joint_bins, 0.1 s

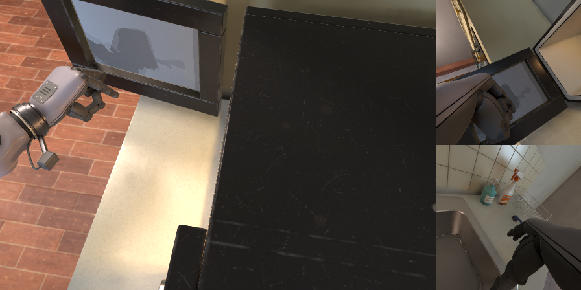R joints 29 8 81 -25 -89 57, 587 -424 105, 4 -1 -100, 45 -89 2, 96, tips 15 -12 123, 26 105 124, 5 106 125, -16 106 122, -40 102 103. L joints -28 40 94 -58 -65 123, 360 619 77, 43 61 -66, -21 -64 -74, 0, tips 21 -44 80, 20 -47 125, 5 -43 74, -11 -40 66, -27 -38 60. Torso joints 689. Base. Camera 617 247 543, -6 53 -85, 99 16 3

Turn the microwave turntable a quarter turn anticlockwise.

129 128 127 128 128 128 255 128 128 128 128 128 128 128 128 128 128 128 128 128 128 128 129 128 128 128 128 128 0 128 128 128 128 128 128 128 128 128 128 128 128 128 128 128 128 130 129 126
